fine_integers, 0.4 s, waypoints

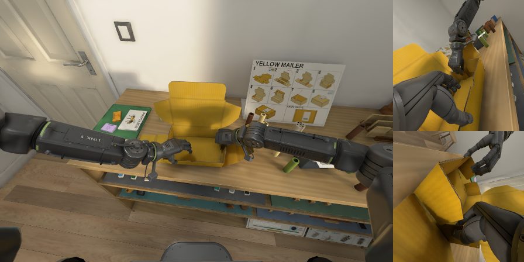R 534 -113 44, 49 -7 -87, 15 99 0, 0, tips 13 33 104, 14 43 105, 6 38 53, -8 36 47, -18 35 43. L 438 54 80, 18 -28 -94, -51 79 -34, 56, tips 13 -5 105, 18 -73 105, 4 -73 105, -11 -74 102, -23 -75 91. Base. Head 0 49. Camera 131 0 582, 66 0 -75, 0 -100 0
53385,-11302,4440,1899,26122,-529,0,1281,3329,10385,1398,4291,10519,563,3791,5313,-847,3594,4715,-1837,3542,4251,43837,5389,8023,-8556,28775,-5016,5552,1276,-475,10470,1772,-7298,10527,385,-7275,10502,-1064,-7405,10207,-2268,-7529,9132,0,0,0,-18,8502

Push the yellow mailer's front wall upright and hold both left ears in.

53402,-11309,4190,1910,26162,-544,0,1882,5416,9392,1783,2228,9435,565,3798,5312,-867,3530,4710,-1808,3544,4239,41860,5253,10773,-7199,29288,-5114,5454,1236,-550,10473,1771,-7315,10527,383,-7240,10501,-1065,-7389,10207,-2267,-7527,9134,-7,1,-3,-29,8474
